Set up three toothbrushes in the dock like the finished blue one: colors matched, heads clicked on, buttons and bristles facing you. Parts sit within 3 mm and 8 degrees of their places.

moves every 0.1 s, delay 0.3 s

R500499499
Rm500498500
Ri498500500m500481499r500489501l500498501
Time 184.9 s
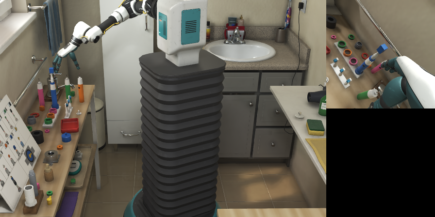C526 R376706786500600500410500457096t515488623i521606624m504606625r487607622l472604602e461637843

Ri496500500m500456485r500458494l502476507
Ri495500500m502445462r502437467l506446496
Rm502459456r503449447l507439468
Ri498500500m502482469r502477457l505461455
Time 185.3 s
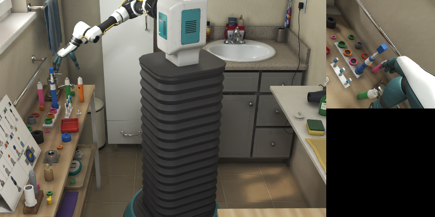C526 R376706786500600500410500457096t515488623i520606624m504594625r487599622l472602603e462638843

Rl501489465
Rm500499494r500500496l500500486
Rt500501500i500499500m500500495r500501495l500501493
R498499500500496500500t500512501i500489501
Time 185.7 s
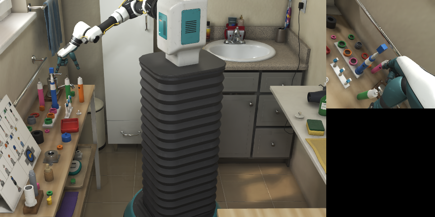C526 R376706786500600500410500457071t515488623i516605624m506543579r490540571l479538566e462638843

R494501501499489499500t500514501i500488501
R491503502497483498500t500515501i500485501
R491503502496480497500t500513500i500486500
R492502504497477497500t500513500i500487500
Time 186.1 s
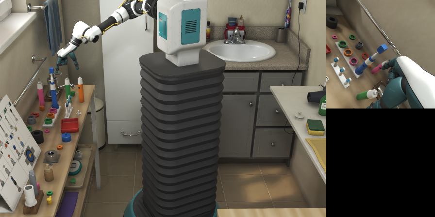C526 R375706787501600499413500450057t515498624i516595625m506543574r490540566l478539559e462641842

R494501507496474495500t500513500i500488500
R496501510495472494500i500492500r500500499
R496501510495473493500t502529494i503472494m500500498r500500497l501501498
R494502508496474492500t500502500i500499500m500500501r501500500l501500500
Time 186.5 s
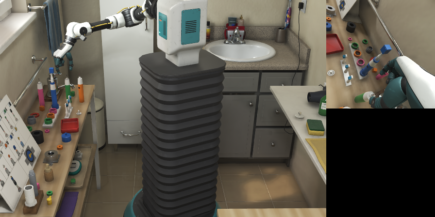C526 R372708788506600495431501428036t515512624i516581625m506543574r490540566l478539559e460650838

R494502505497477492500i499505501m500500501r500500501
R495502503498482493500
R498500501499490496500
hold
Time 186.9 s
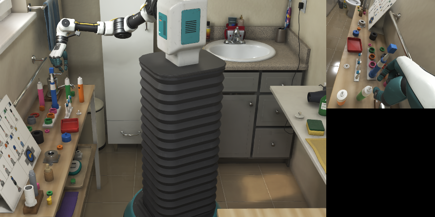C526 R369709793521598492466500406018t516524624i516570625m506543574r490540566l479539559e444662818

R503498502501499500500
hold
hold
hold
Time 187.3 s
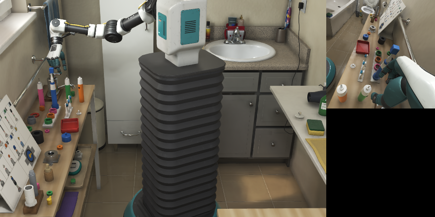C526 R369710793525597493476500403025t515519624i516574626m506543574r490540566l479539559e438662811

hold
R502498498
R503497498
R503496499
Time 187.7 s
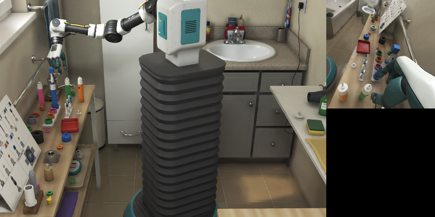C526 R369710793525597494476500403025t515519624i516574626m506543574r490540566l479539559e438662811

hold
hold
R503509501
R504520502
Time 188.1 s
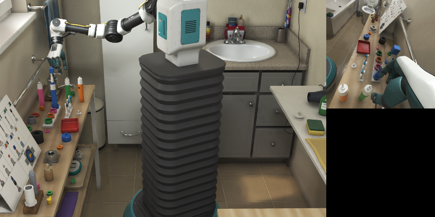C526 R369709793525597494476500403025t515519624i516574626m506543574r490540566l479539559e439662812

R507528500500501500500
R508529499
R508525499
R507517498
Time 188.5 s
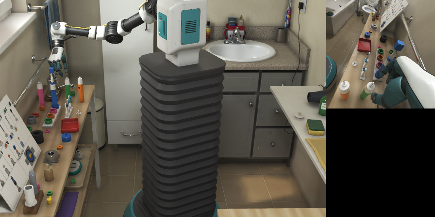C526 R370717794525596493475500403025t515519624i516574626m506543574r490540566l479539559e439664810

R504507499
hold
hold
R502498499
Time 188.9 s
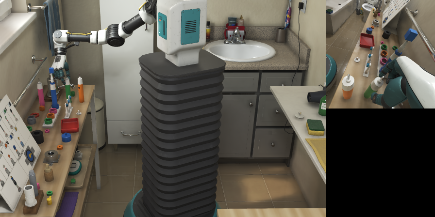C526 R372726793525597493475500403025t515519624i516574626m506543574r490540566l479539559e441666809

Rt500506500i500495500
hold
Rt500506500i500495500
Rt500505500i500494500
Rt500504500
Rt500504500i500494500
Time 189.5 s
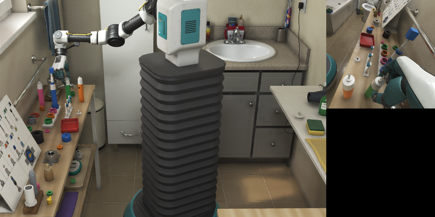C526 R372726793525597493475500403019t515523624i516571626m506543574r490540566l479539559e441667809

Rt500504500i500494500
Rt500501499i500498499
Rt500511497i501488496m500500498r500500498l500501499
Rt502522493i503479492m500500497r500500497l500500498
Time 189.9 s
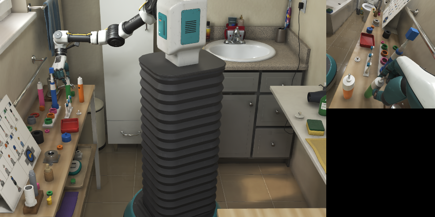C526 R372726793525597493475500403012t515528625i516566626m506543574r490540566l479539559e441667809

R501496499t503529489i504473489m500500497l501500497
R501485499500503501500m500500497r500500497l501500497
R502470500500508501500i502473488m500500497r500500497
R502457501501516500500t507526490i496473488m500500497r500500497l500500498
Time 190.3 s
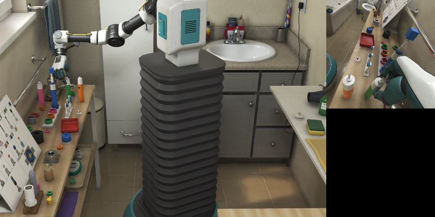C526 R372726793525597493475500403009t515529624i516563625m506544572r490540564l479539558e441667809

R502449500500524500500t511525491m500500497r500500497l500500498
R503447493500529501500t513526490m500500497l500501498
R503451484499530500500t509528489i505474489m500500497r500501497l500501498
R503465472499528500500
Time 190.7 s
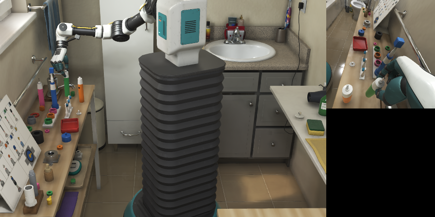C526 R372713794523597490459501409008t510531623i516563625m506544569r490540561l479539555e446664819

R502478463499526500500t500528489m500500497r500501498l500501498
R501486459499524500500
R500490458499522500500
R500493458499522500500t499527490i505474489m500501499r499501499l500501499
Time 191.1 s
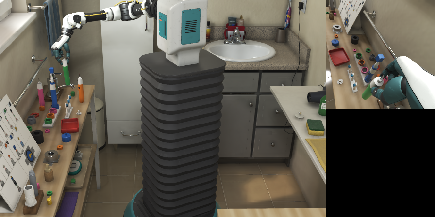C526 R373695783516597481422501437008t520530624i515563625m506544565r490541558l479540552e456640840

R500494459499521500500
R500494461500519501500
R500495462500519501500t499528489r500501499
R501495463500519500500
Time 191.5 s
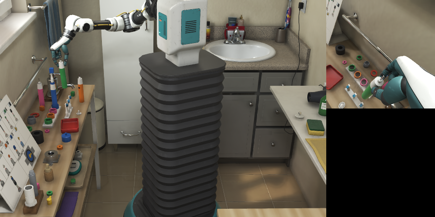C526 R373692766509597476406500465009t519530624i515563625m506544563r490542556l478542551e458664828

R501495464501518500500
R501495463501518500500
R500498462501520500500
R499502462501522500500t499527489i505473488
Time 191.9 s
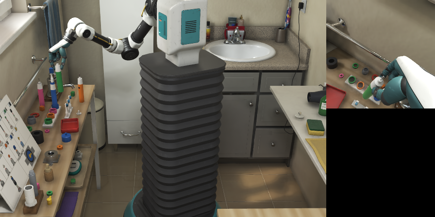C526 R373691752502596474401499489009t518530624i515563625m506545563r490543556l478542550e457684804

R498507462501524499500
R493518466501528499500
R488530473501531500500
R485540484501530501500
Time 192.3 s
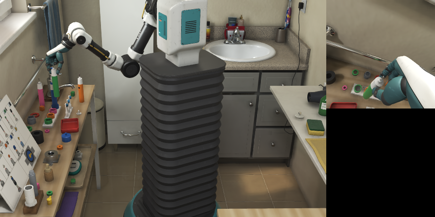C526 R371691734494596474403500525009t515530624i516563625m506545563r490543556l478542550e461692756

R483544493501528501500
R485540498501523501500t505527490
R489529499501517501500
R495514500500509500500
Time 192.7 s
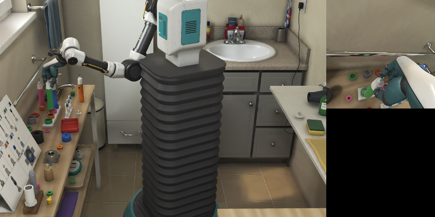C526 R366705726485597479420500560009t512530624i517563625m506545563r490543556l478542550e464690742

Rt506527489
R502498500
hold
R501498500500501501500t506528489
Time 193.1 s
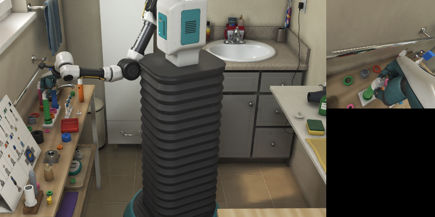C526 R361716726481597483434500575009t513530624i517563625m506545563r490543556l478542550e462688740

R501498500500504501500
R502498499500508500500
R502498499499512500500
R502498500499515500500
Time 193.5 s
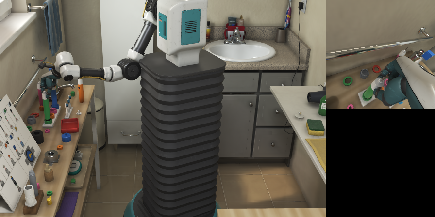C526 R361716726479596484436499577009t514530624i517563625m506545563r490543556l478542550e462688740

R502498500499517500500t506528490
R502497500500517500500
R502497499500517500500
R501498499500516501500
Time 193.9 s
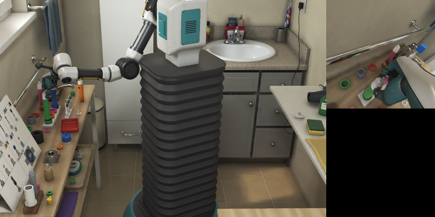C526 R361716726477596486450501587009t514530624i517563625m506545563r490543556l478542550e460686738

R502498500499516501500
R502498500499516500500
R501497500500513500500
R501498500500509500500
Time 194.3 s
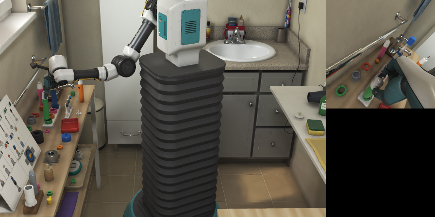C526 R361716726474596492473501596009t516530624i517563625m506545563r490543556l478542550e456682735

R502498500
R502498500500501500500
hold
hold
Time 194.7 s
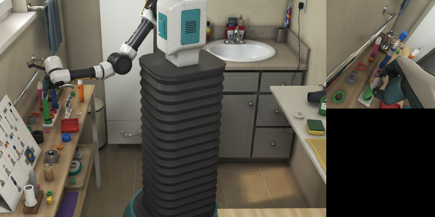C526 R361716727472596496491501600009t516530624i517563625m506545563r490543556l478542550e452678733

R501498500500497500500
R501500500501493499500
R502501500501492499500
R502500500501492499500
R502500500501494499500
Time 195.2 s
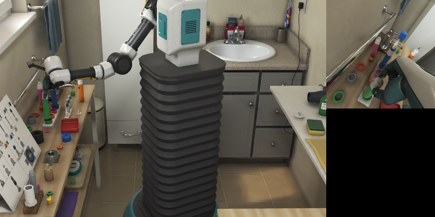C526 R361716727473596496489501599009t516530624i517563625m506545563r490543556l478542550e452678733

R501500500
R501501500
R501503500
R502505500
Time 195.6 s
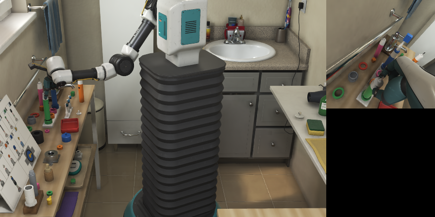C526 R362717727475597494478500598009t516530624i517563625m506545563r490543556l478542550e454680734

R502506500
R501506499
R501506499
R501503499
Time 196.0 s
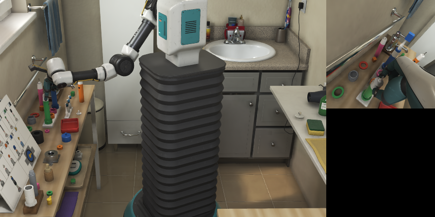C526 R362719727475597494478500598009t516529624i517563625m506545563r490543556l478542550e454680734

hold
hold
R502499500t502522492i502480492
Rt501508498i501493498
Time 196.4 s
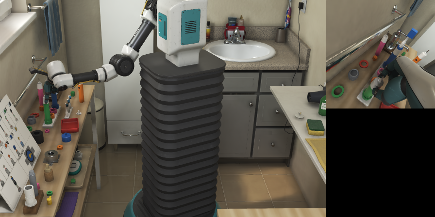C526 R362722727475597494478500598009t516529624i517563625m506545563r490543556l478542550e454680734

Rt500499500i500501500
Rt500496500i501503500
Rt500495500i501504500
Rt499492500i500508500m500499505r500500503l500498504
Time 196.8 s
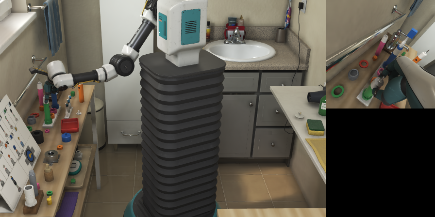C526 R362722727475597494478500598011t517529624i516564626m506545563r490543556l478542550e454680734

Rt499495500i499506500m500498507r500499503l500499503
Ri499503500m500498508r500498507l501498506
R501496500t499500500i499500500m500500506r500499503l501499503
R504485500m500501504r500500502
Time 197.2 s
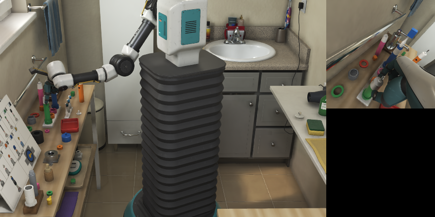C526 R362722727475597494478500598021t516521624i516572626m506543567r490542558l478540553e454680734

R508474502m500501503r500500502l500500502
R511466507499500503500
R512467515498501507500r500500502
R512482531497502516500r500500502l501500502
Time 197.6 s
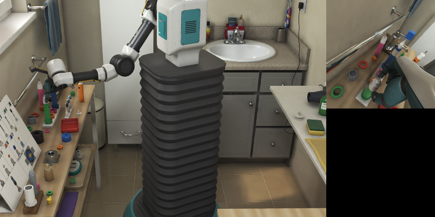C526 R363717727475597494478500598022t515521624i515572626m506543573r490541562l478539556e455681734

R511499546496503524500r500500502
R511508553495504528500
R511508554495504528500r500499501
R510508553495503528500
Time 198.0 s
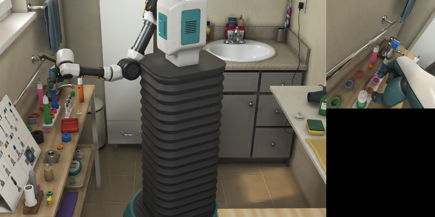C526 R367709740455589491480500598022t515521624i515572626m506543574r490541565l479539559e467691743

R507507552495500528500
R501504553495492525500
R492502551496485519500
R478508540498488510500
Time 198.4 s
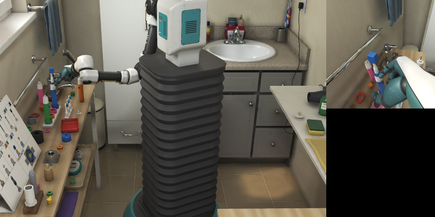C526 R369712763423562487483501599021t515521624i515572626m506543574r490540566l479539559e484701768

R467515527
R465516513500502498500
R472514504501505496500
R484507499
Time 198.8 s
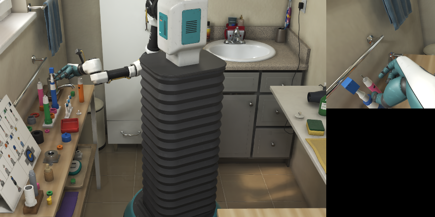C526 R363715779416547472468500595021t515521624i515572626m506543574r490540566l479539559e487698793

hold
hold
hold
hold
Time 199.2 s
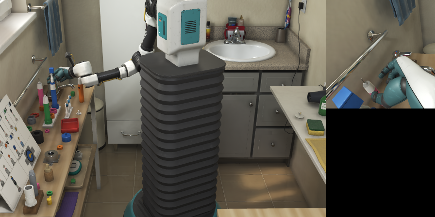C526 R352720782417550476472501596021t515521624i515572626m506543574r490540566l479539559e476697790

hold
R500499499
hold
R500499499
hold
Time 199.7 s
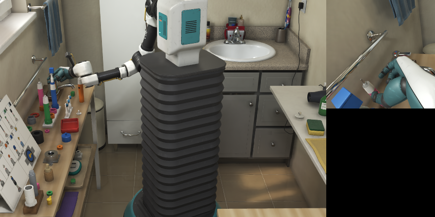C526 R353720782417550476473501596021t515521624i515572626m506543574r490540566l479539559e476697790

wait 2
R493502497501500500500
R484505496
R478509494
R478511493
R482510494
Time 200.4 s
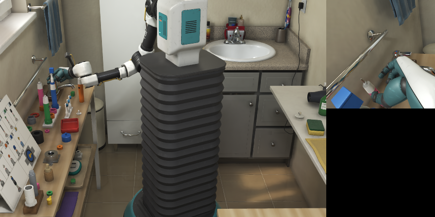C526 R351721782417550476473500596021t515521624i515572626m506543574r490540566l479539559e475697789

R487506496501501500500
R494502498
R499499499500500500500
hold
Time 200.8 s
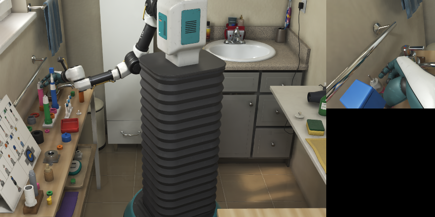C526 R342725779417550476473500596021t515521624i515572626m506543574r490540566l479539559e466695783

hold
hold
hold
hold
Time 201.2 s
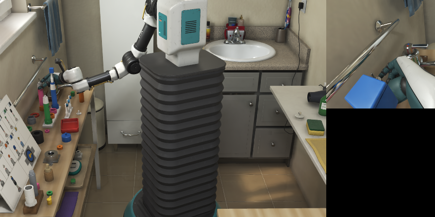C526 R340726779417550477473500596021t515521624i515572626m506543574r490540566l479539559e464694781

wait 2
Rt500505500i500495500
R501498500
Rt500505500i500495500
Rt500504500i500494500
Rt500504500
Rt500504500i500494500
Rt500505499i500494498
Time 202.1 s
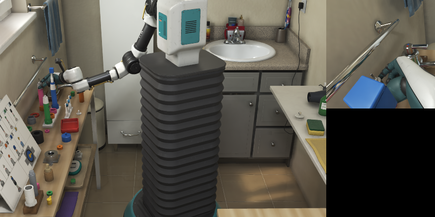C526 R340726779417550477473500596015t515526624i516568626m506543574r490540566l479539559e464694781

Rt501515495i502484494m500500497r500501498l500500498
Rt502526490i504475489r500500497
Rt503528489i505474489m500500497r500500497l501500497
R504493500t503528489i505474489m500500497r500500497
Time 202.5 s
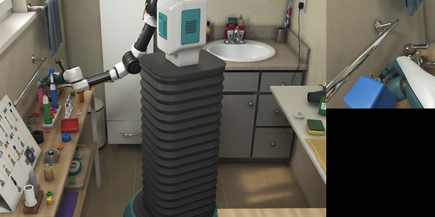C526 R340726779417550477473500596011t515528625i515564626m506543574r490540566l479539559e464694781

R509484501m500500497r500500497l501501498
R518477504m500500497r500500497l500500498
R530475508m500500497r500500497l500500498
R537472508
